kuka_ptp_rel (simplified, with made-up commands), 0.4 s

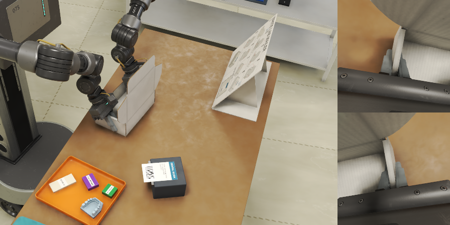R joints 100 4 -126 109 -63 -33 16, 550 -91 854, 54 -3 -84, -3 -100 2, 10. L joints 93 17 -117 110 -62 -38 -3, 562 129 849, 53 -3 -85, -5 -100 1, 9. Torso joints 714. Base. Camera 1129 -1028 2067, -25 65 -71, 90 43 7

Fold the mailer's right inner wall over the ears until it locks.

R: PTP_REL {A1 0.01, A2 0.05, A3 0.05, A4 -0.15, A5 0.07, A6 0.12, A7 -0.22}
R: GRIP(7.4)
L: PTP_REL {A1 -0.11, A2 0.01, A3 -0.02, A4 -0.22, A5 0.17, A6 0.03, A7 -0.26}
L: GRIP(0.0)
